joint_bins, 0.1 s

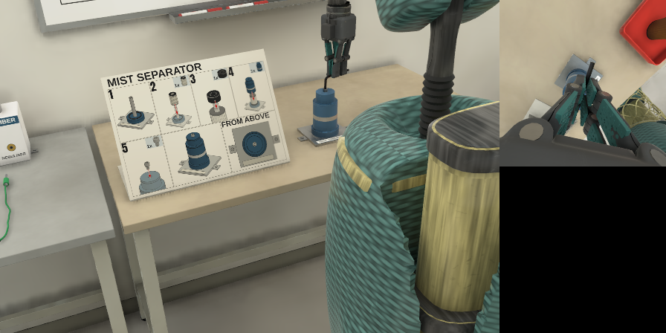R joints 131 43 63 104 122 86 -57, 691 -179 180, -4 4 -100, -94 -33 2, 5. Torso joints 421. Base. Camera -585 515 700, 83 -27 -49, -35 -94 -6

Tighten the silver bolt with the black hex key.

130 129 126 130 129 126 139 0 128 128 128 128
